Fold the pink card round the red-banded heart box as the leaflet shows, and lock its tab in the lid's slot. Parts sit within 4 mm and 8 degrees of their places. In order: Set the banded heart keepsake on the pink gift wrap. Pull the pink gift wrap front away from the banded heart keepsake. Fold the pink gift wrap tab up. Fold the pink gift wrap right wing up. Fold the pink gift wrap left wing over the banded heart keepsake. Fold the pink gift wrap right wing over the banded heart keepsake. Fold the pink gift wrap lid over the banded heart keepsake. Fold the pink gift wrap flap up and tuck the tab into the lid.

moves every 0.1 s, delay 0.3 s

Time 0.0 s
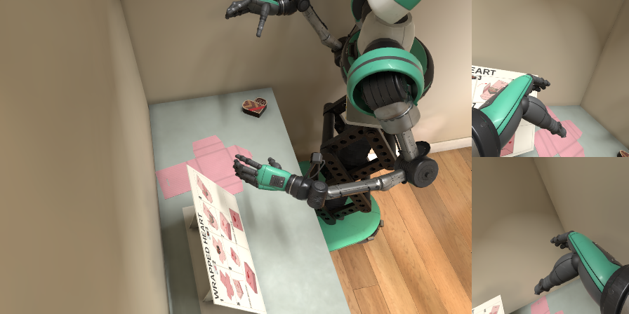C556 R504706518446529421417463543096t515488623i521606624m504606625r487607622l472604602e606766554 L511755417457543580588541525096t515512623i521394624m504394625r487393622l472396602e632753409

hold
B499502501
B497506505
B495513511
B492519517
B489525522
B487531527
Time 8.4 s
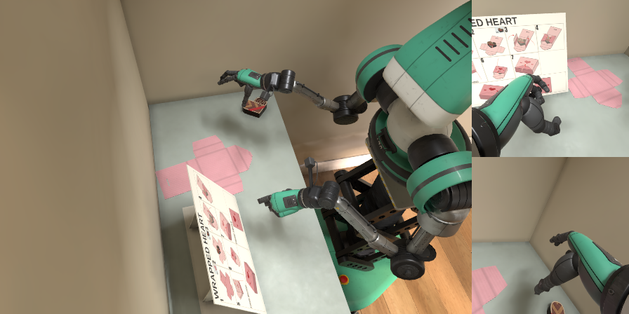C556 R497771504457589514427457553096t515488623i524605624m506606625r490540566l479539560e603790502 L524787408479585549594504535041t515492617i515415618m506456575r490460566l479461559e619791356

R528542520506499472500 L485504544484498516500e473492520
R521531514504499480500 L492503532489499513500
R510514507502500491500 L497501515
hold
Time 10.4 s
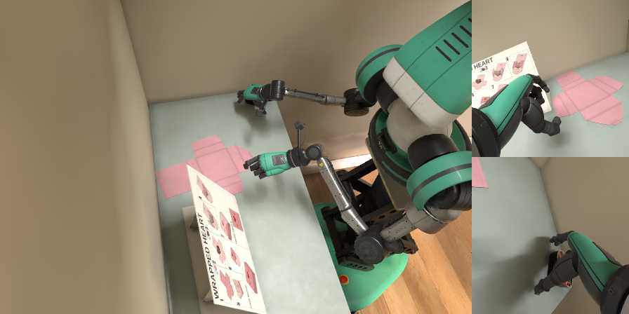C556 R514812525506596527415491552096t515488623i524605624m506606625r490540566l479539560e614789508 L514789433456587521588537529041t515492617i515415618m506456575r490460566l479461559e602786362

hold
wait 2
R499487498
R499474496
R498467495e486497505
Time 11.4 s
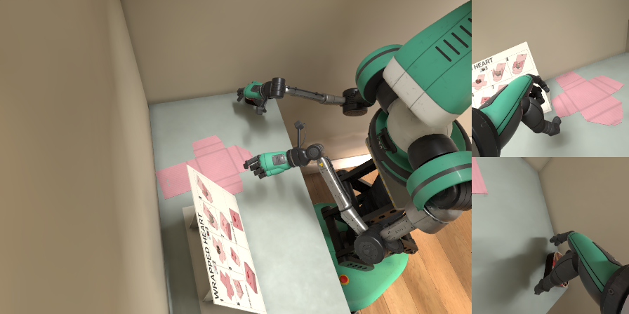C556 R513804523506596527415491552096t515488623i524605624m506606625r490540566l479539560e610788510 L514789433456587521588537529041t515492617i515415618m506456575r490460566l479461559e602787362

hold
R500499500
hold
R500501502
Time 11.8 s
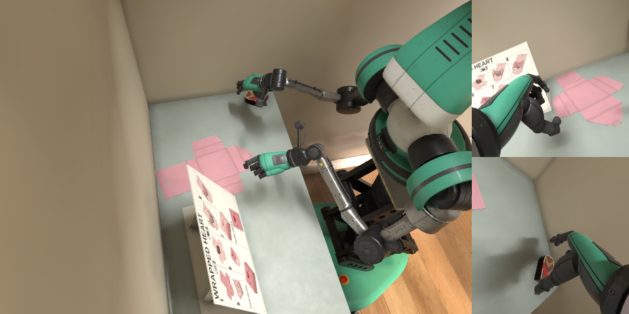C556 R513794521506596527415491552096t515488623i524605624m506606625r490540566l479539560e606787510 L514788433456587521588537529041t515492617i515415618m506456575r490460566l479461559e602787362

R503504514
R506508527500499500500
R508511534500498500500
R507513534500498500500
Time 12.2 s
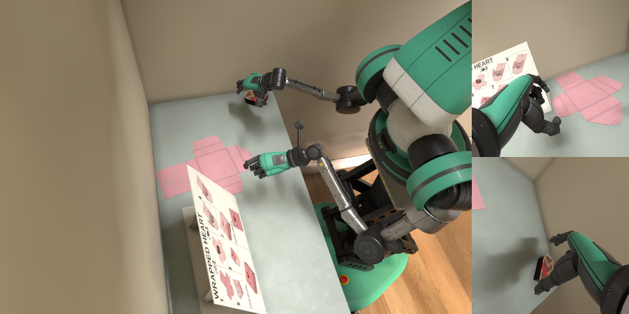C556 R513794523506596527415491552096t515488623i524605624m506606625r490540566l479539560e607787511 L514789433456587521588537529041t515492617i515415618m506456575r490460566l479461559e602787362

R506517526
R504520517500499500500
R502522509
R501520505
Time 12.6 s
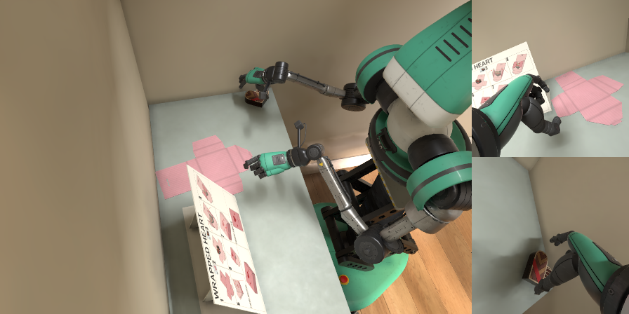C556 R516800536506596527414492550096t515488623i524605624m506606625r490540566l479539560e614786513 L514788433456587521588537529041t515492617i515415618m506456575r490460566l479461559e602787362

R501518503
R501516502
R501515501
R500513501
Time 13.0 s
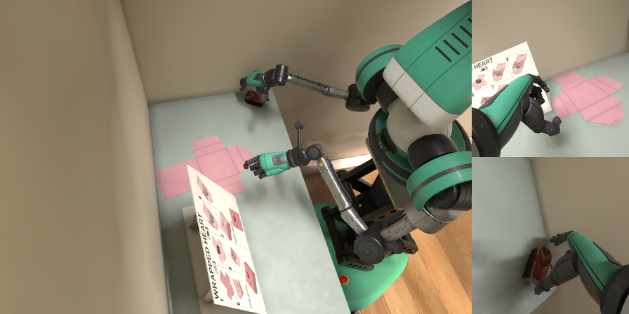C556 R517808539506596527413492549096t515488623i524605624m506606625r490540566l479539560e617787512 L514789433456587521588537529041t515492617i515415618m506456575r490460566l479461559e602787362

R500508501
hold
hold
hold
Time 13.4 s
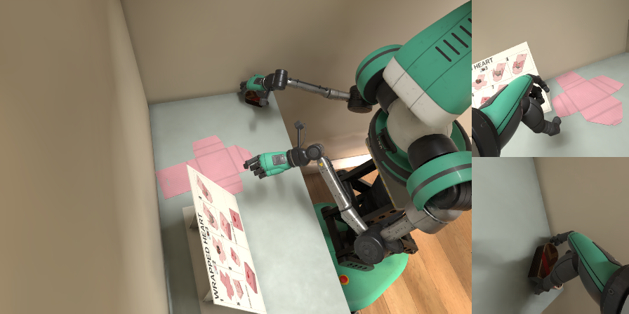C556 R517814540506596527413492549096t515488623i524605624m506606625r490540566l479539560e618787511 L514789433456587521588537529041t515492617i515415618m506456575r490460566l479461559e602787362

hold
Rt500503501i500494501m500497500
Rt500508501i500489501m500492500
Rt500512501m500488500
Rt500507501m500489500
Rt500503501m500501500
Rt500510502i499494501m500500501r500500497l500500498
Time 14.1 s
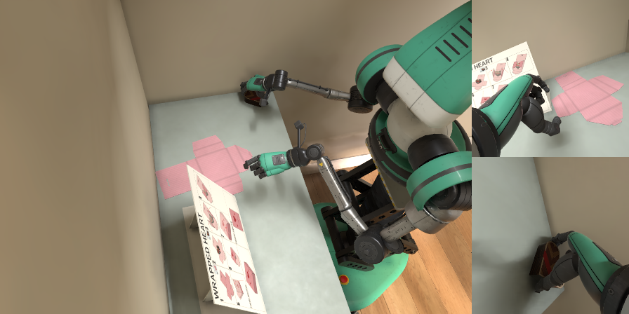C556 R517814540506596527413492549088t515495624i524596625m506599625r490540566l479539560e618787511 L514789433456587521588537529041t515492617i515415618m506456575r490460566l479461559e602787362

Rt500520503i499490502m500495501l501500497
Rt501521502i499489502m500492500r500500497
Rt501521501i499484501m500491499r500500497l501501497
Rr500500497
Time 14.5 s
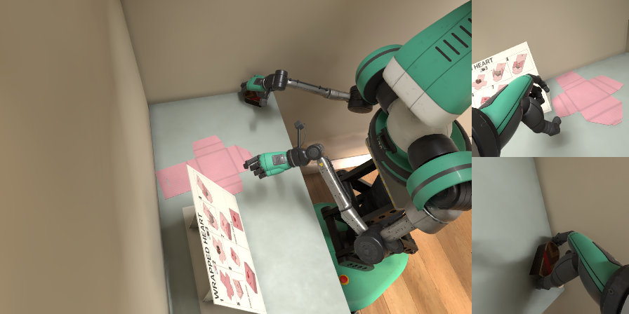C556 R517814540506596527413492549083t515498625i524597625m506596626r490540564l479539558e618787511 L514788433456587521588537529041t515492617i515415618m506456575r490460566l479461559e602787362

Rr500500497l500500498
Rr500500497l500500498
hold
Rt502521501m500493500r500501497l500501498
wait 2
Ri498485501r500501499l500501498
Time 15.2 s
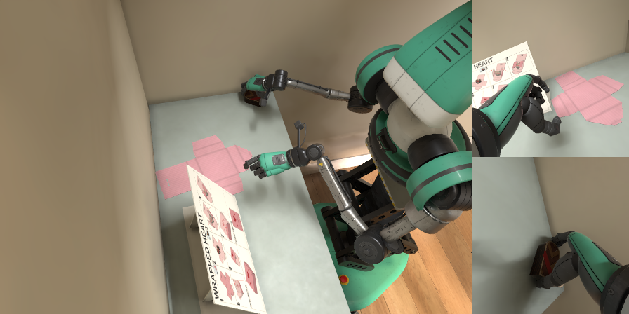C556 R517814540506596527413492549081t515499625i524596625m506594626r490540558l478541553e618787511 L514789433456587521588537529041t515492617i515415618m506456575r490460566l479461559e602787362

R500498500
R500494500
R500485500t502520501r499501499
R499476498500499500500
R495474488500494500500e494495509
R491477476500488500500
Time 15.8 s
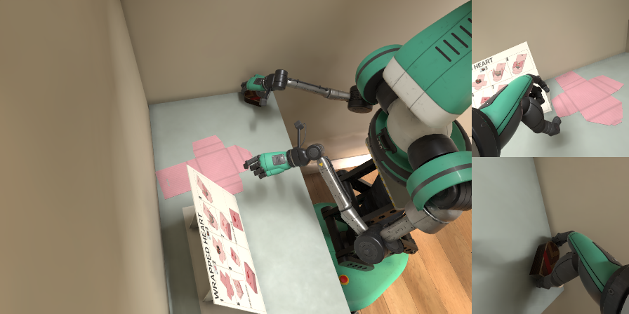C556 R517812540506596527413492549081t515499625i524596625m506594626r490541557l478542551e618787512 L514789433456587521588537529041t515492617i515415618m506456575r490460566l479461559e602787362

R487486465500482500500
R484494458500478500500
R482498454500476500500
R482499454499475501500
